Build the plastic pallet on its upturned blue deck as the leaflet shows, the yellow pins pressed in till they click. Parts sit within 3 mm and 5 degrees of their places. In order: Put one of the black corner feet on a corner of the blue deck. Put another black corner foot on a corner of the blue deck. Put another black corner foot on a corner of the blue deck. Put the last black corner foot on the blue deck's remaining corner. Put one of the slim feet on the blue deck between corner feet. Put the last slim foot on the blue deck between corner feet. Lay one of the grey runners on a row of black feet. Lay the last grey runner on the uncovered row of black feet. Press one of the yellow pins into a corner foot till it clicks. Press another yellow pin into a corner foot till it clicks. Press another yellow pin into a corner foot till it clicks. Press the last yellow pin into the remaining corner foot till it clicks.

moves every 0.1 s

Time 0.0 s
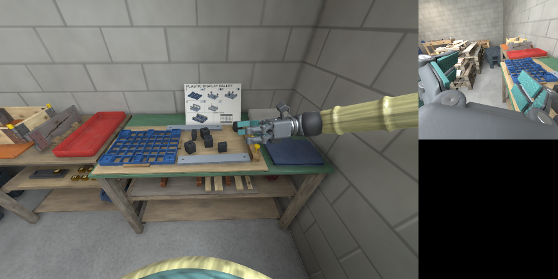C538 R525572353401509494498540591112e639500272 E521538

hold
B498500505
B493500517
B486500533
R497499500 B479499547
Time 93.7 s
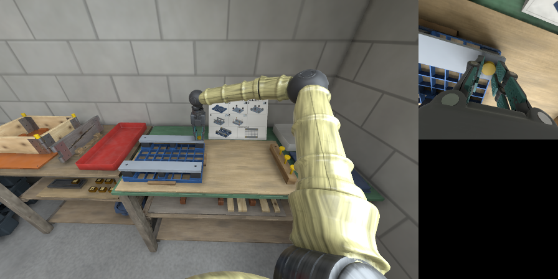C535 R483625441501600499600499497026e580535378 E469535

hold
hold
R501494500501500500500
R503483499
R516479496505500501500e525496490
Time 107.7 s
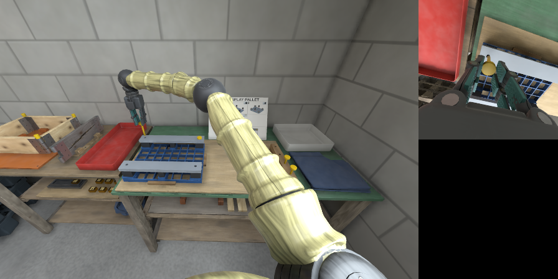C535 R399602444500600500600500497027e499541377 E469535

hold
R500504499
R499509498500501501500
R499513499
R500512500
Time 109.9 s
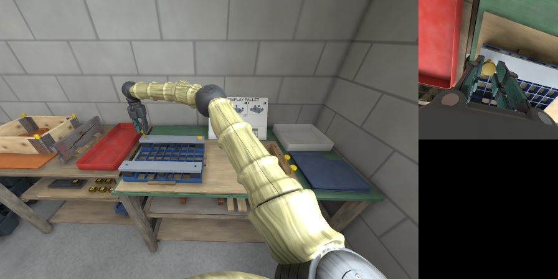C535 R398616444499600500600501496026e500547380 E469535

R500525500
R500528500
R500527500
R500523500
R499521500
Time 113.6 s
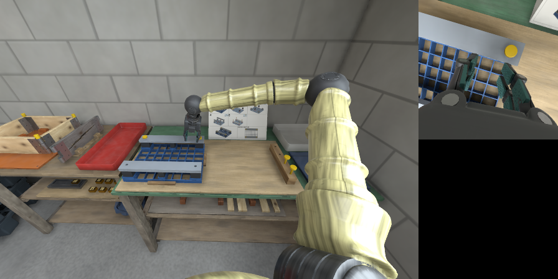C535 R477618426488594530599513499052e596537372 E469535

R554499488501501497500
R555499488500501496500
R555499488500500496500e548523476
R554499489500500496500
R555500489500501496500
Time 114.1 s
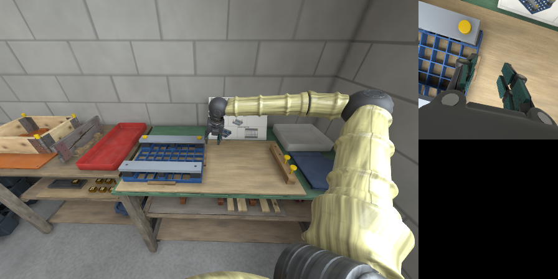C535 R506617420492594532600509499052e622547359 E469535

R555500488500501496500
R555499488500501496500
R555499489499501496500
R555500489499501496500
R556500488498501496500
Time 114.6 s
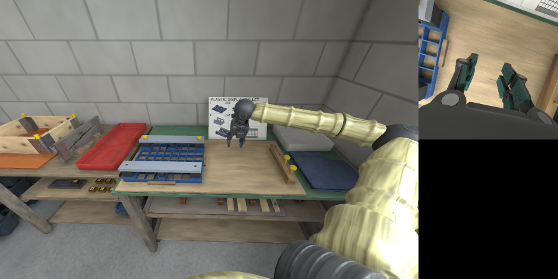C535 R536617413497595532600504498052e645569341 E469535

R555499488496501497500
R555500488493501498500
R555500488492500498500
R556499488491500498500
R556499487490501498500
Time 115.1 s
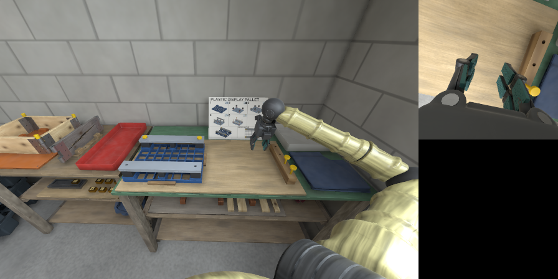C535 R565617406499598522600501498052e656595323 E469535

R555500487489501499500
R555499487489500499500e507524476
R553499487490500499500
R549499488491500499500
R538498491492500499500
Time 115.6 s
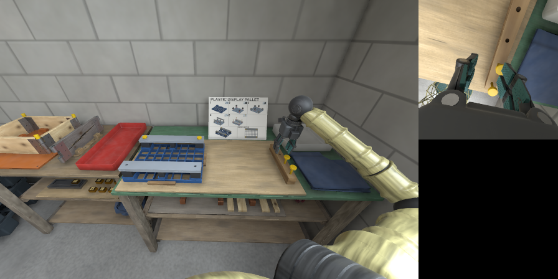C535 R593617400499600505600501497052e659610310 E469535

R524498494e503496493
R511498497497500498500e504490496
hold
hold
hold
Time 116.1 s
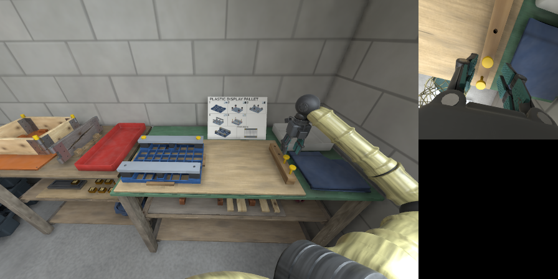C535 R598617397500600499600500497052e658609306 E469535

hold
hold
R496498498
hold
hold
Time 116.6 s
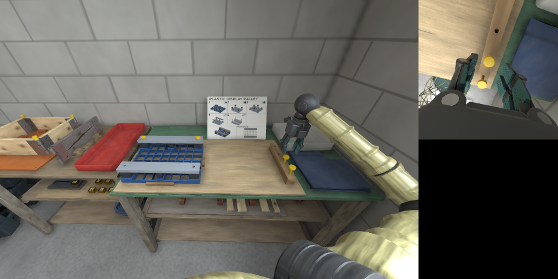C536 R596617396501600500600499497052e657608307 E469535

R499500499
hold
hold
R501512500e504499491
R501522500e506496487
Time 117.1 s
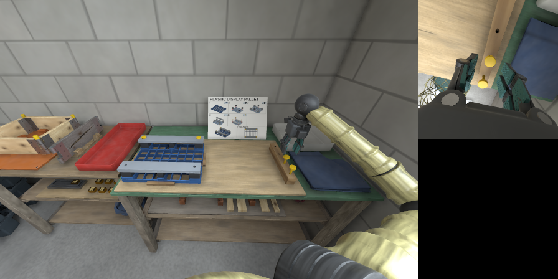C535 R598618397501600500600499497052e660608306 E469535

R502525500e507493486
R502521501e506490489
R501514501e505491492
R500506500e503492496
R500501500
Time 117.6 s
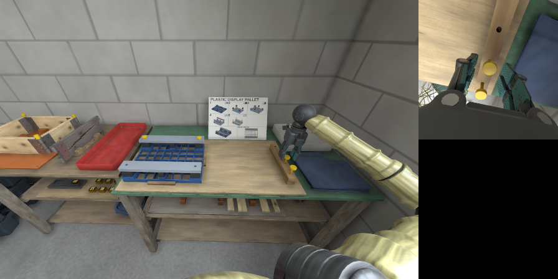C535 R599627398500600499600499497052e664603302 E469535

hold
hold
R499500499500499500469
hold
hold
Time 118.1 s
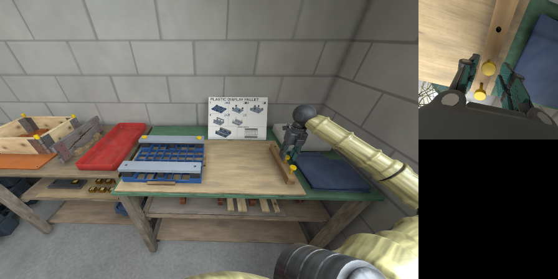C535 R599627397500600499600500498035e663603302 E469535

hold
hold
hold
hold
hold
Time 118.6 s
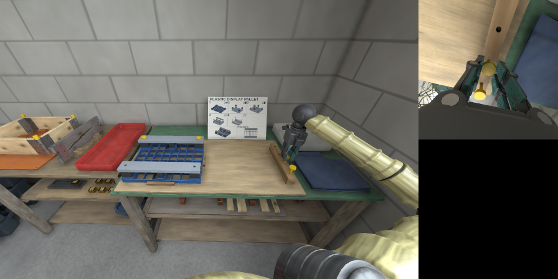C535 R598627397500600499600500498027e662603301 E469535

hold
hold
R500500500
hold
hold
hold
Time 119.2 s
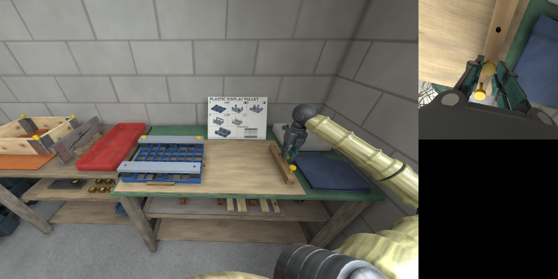C535 R598627397500600499600500498027e662603301 E469535

R500489500e502493499
R500478500e502487502
R499472499e500490505
R496471498501500500500e498494507
R482474498505500499500
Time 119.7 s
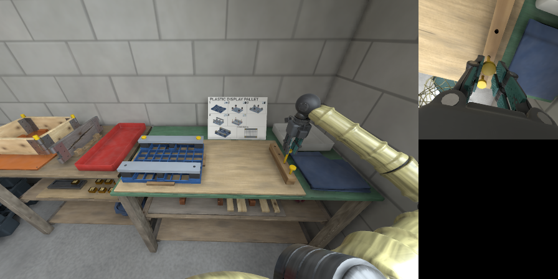C535 R597615397500600501600500498027e662598304 E469535

R466481496510500498500
R453487494513500497500
R447491493514500498500
R444492493514500499500
R444493492512500500500
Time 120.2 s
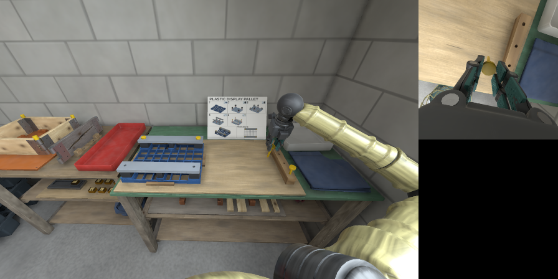C535 R573609394504597523600496497027e659594311 E469535

R444493493509500501500
R445493493506500502500
R446494494503499503500
R447495494501499505500
R448495494499499505500
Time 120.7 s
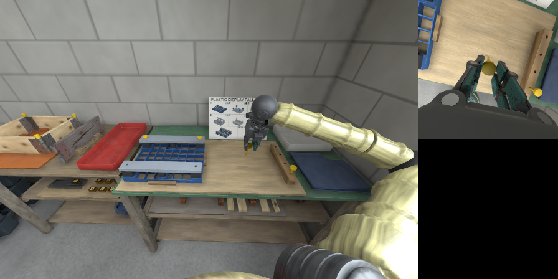C535 R543605391501594533600500497027e654581330 E469535

R448495494499499505500
R445493493499499505500
R444492492498499504500
R444492492496499503500
R444493492493500502500
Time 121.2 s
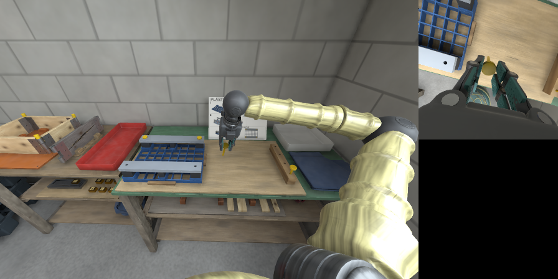C535 R514601387495596529600506498027e638563349 E469535

R445494492489500500500
R446493492487500498500
R444492492485500497500e443468535
R446494491485500497500e444475531
R460503493489500498500
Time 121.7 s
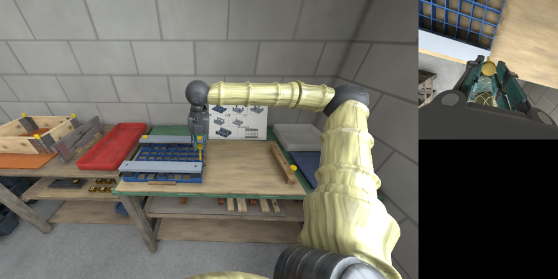C535 R486598382500600504600500497027e609544368 E469535

R476509497493500499500
R490508499
hold
hold
R500499499
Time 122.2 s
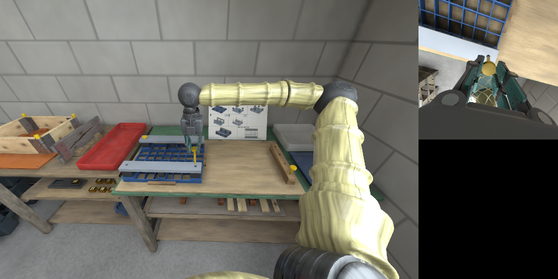C535 R481601381500600500600500497027e601543372 E469535

hold
hold
R500500500
R501500500
hold
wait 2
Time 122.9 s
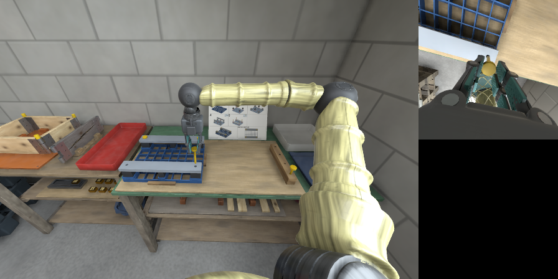C535 R482601381500600500600500497027e602543371 E469535

R498505499
R498510498
R499513498
R500513499499500500500
R500512499
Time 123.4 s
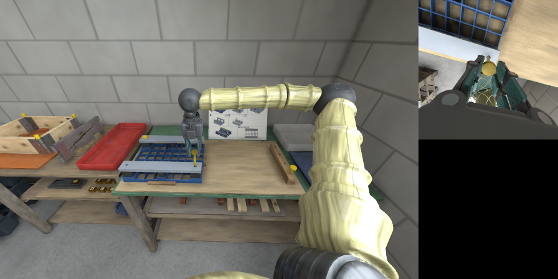C535 R481606381500600500600500497027e601544372 E469535

R499510500
R499506500
hold
hold
hold
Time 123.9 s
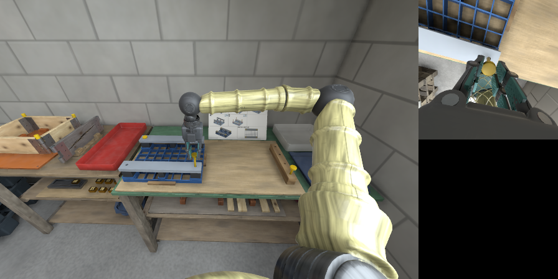C535 R481609381500600499600500497027e601545372 E469535

R500507499500500500490
R500515499
R499520500
R499520500e499510503
R499521500
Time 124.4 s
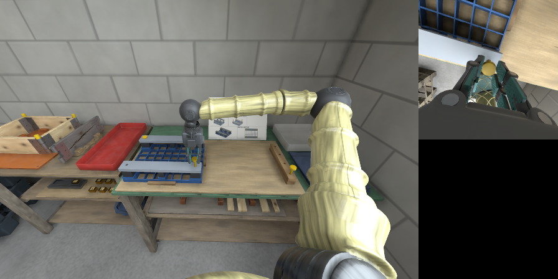C535 R481616381501600500600499497027e600548374 E469535

R500525500
R500530501
R500527501
R499523500
R499520499
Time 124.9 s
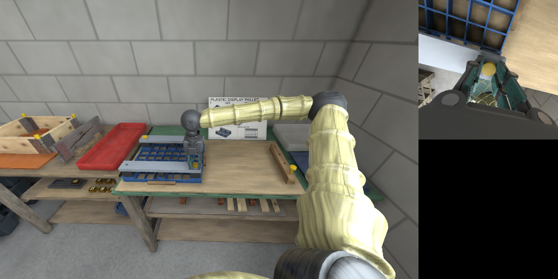C535 R481626381501600500600499497027e600551375 E469535

R499515500
hold
R499515500499500500500
hold
hold
R499510500
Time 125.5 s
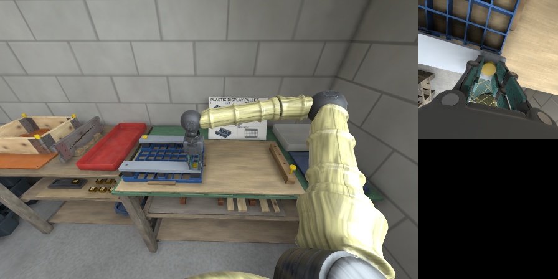C535 R481626382501600501600500497027e600551375 E469535

R500506500
R500502500
R499499500
R499499499
hold
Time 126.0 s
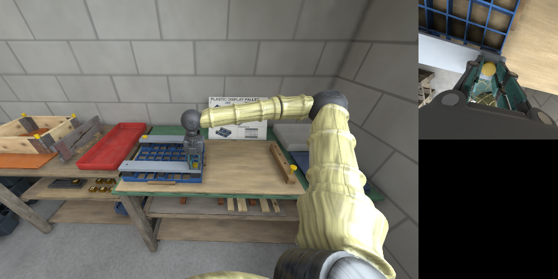C535 R482626381501600500600499497027e600550374 E469535

hold
R499499499500500500516
hold
R500499500
hold
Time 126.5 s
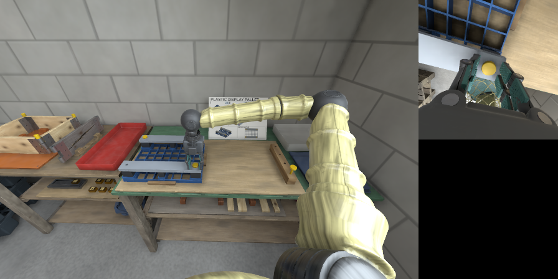C535 R482625381501600500600499497043e600550374 E469535

R501494500
R503482499501500500500
R515480499505500501500e519501490
R535488500510500503500
R550496501514500504509
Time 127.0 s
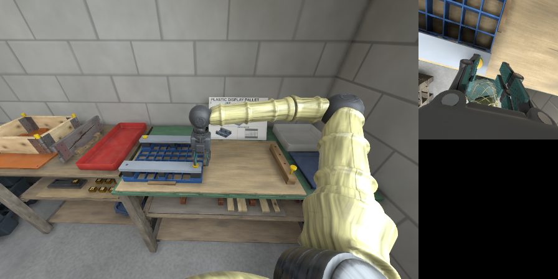C535 R492619381497599510600503497043e610552369 E469535

R553498500515500504500
R551499499513500502500
R551499500511500501500
R552499500508501499500
R554499499506501498500
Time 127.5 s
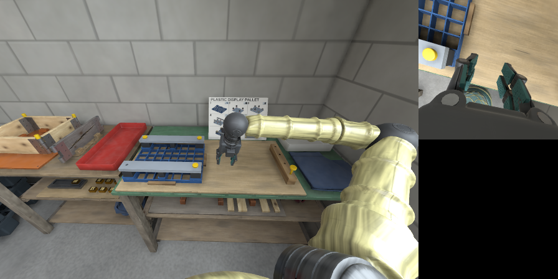C535 R520618381494595530600507498052e640567347 E469535

R553499499503501496500
R552499499501501495500
R553499499500501495500
R553499499500501495500
R553499499499501495500e522530457
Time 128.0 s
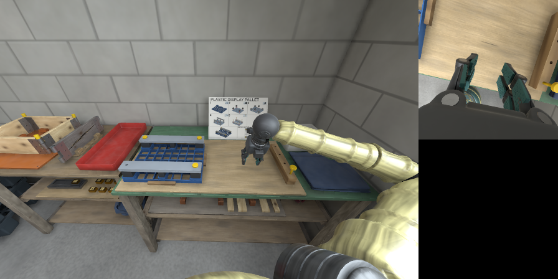C535 R549618381500595532600501497052e657587323 E469535

R552499499498501495500
R552499499496501496500
R553499499494500498500
R553499498491500499500
R553499498488500500500
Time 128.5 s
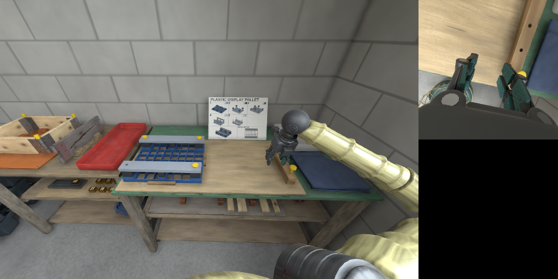C535 R577617380503598522600497497052e665602301 E469535

R551498499486500501500
R549498499485500502500
R541499498487500502500e504500486
R529499499491500501500e504489491
R516498499495500500500e504487494
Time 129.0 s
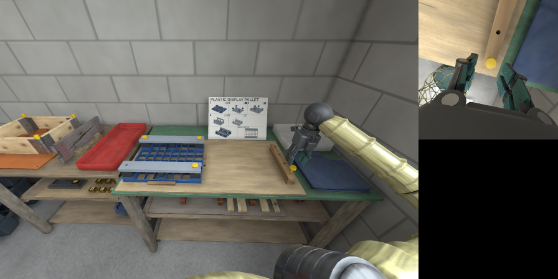C535 R598617379499600501600501497052e666605291 E469535

R505498500498500499500e502491499
hold
R497498499
hold
hold
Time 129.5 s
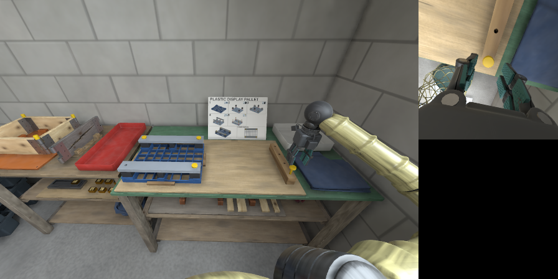C535 R598617379500600500600500497052e666603290 E469535

hold
R498500499
hold
hold
hold
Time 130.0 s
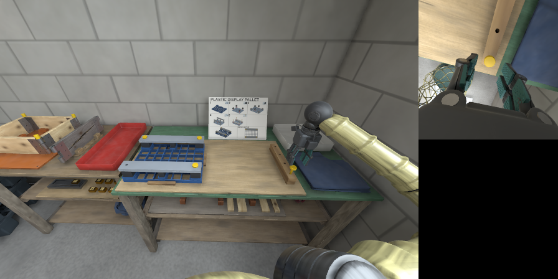C535 R599617379500600500600500497052e668603291 E469535

R501511500e502494494
R501521500e505487488
R500522500e506485487
R499518500e504485491
R498511500e503491494
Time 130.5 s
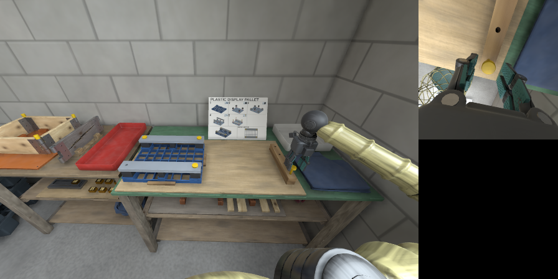C535 R599627379500600499600500497052e669597286 E469535

R498505499
R499501499
hold
R499499500500500500469
R499500500
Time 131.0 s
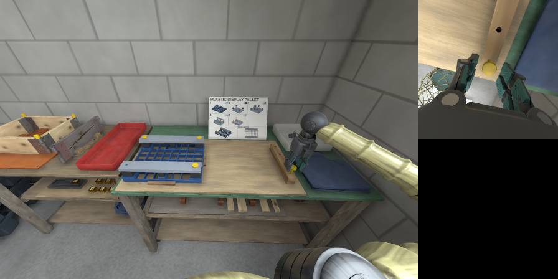C535 R599627379500600500600500497040e670596286 E469535

hold
hold
hold
hold
R500489499500500499493
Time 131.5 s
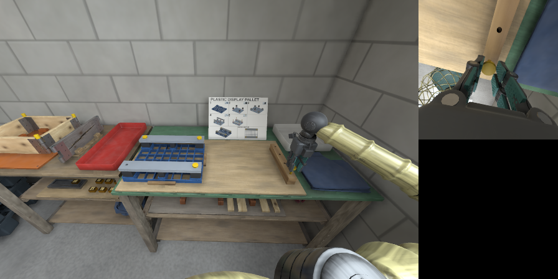C535 R599627379500600499600500497027e670596286 E469535

R500477499500500499504e500490505
R500470499e501484505
R497468499500499500500e499493509
R486466500502500500500e497500516
R474467501505500500500
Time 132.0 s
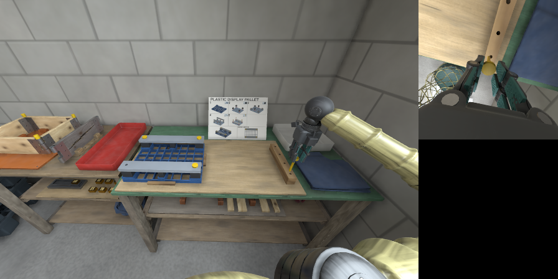C535 R597612379500600501600500498027e669593290 E469535

R459478501507500499500
R448489501508500500500
R442495501509500500500
R442496502510500500500
R442496502510500501500
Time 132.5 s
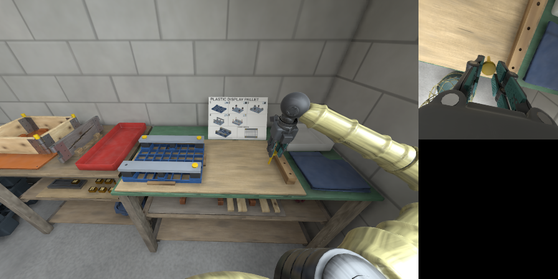C535 R567605380501598519600499497027e664587307 E469535

R443496502510500501500
R444497502509500501500
R445497502507499502500
R445496502505499503500
R443496501503500504500
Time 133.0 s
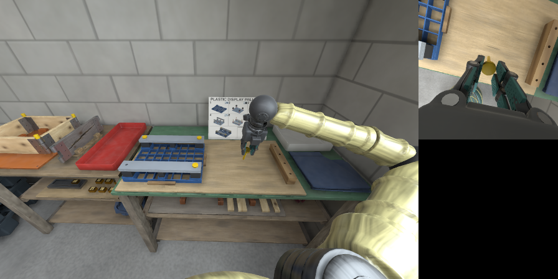C535 R538603381499595531600502498027e653578331 E469535

R443496501501500504500
R443496502500499504500
R443496501499499505500
R443496501499499505500e459483540
R443495501499499505500
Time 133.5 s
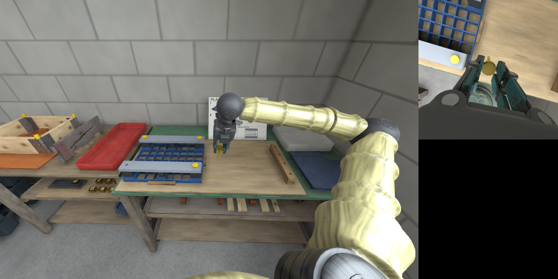C535 R507601382492595531600509499027e633567354 E469535

R443496501499499504500
R443496501499499504500
R443496501499499504500
R443496501499499504500e452489528
R444495501499500504500e451492526
